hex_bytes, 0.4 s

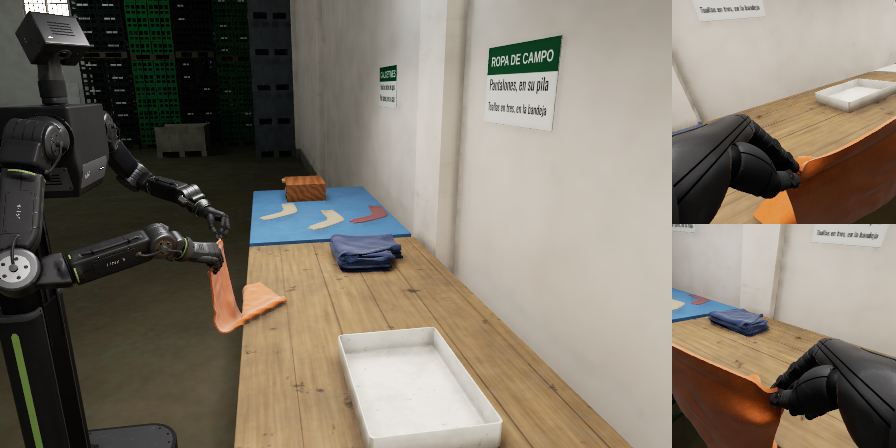R -349 466 1233, 1 81 58, 93 -21 29, 0, tips 13 36 105, 18 45 106, 2 43 107, -10 39 102, -23 39 92. L -390 466 1493, 18 81 -56, -98 21 -1, 0, tips 12 -31 105, 19 -43 106, 6 -42 106, -11 -38 103, -24 -39 92. Base. Camera 1470, 0 28 96, 100 1 0

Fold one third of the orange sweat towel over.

7FA801804800800800FFF8008008008008008008008008008008008008008008007FC80680D800800800FFF800800800800800800800800800800800800800800800800800800
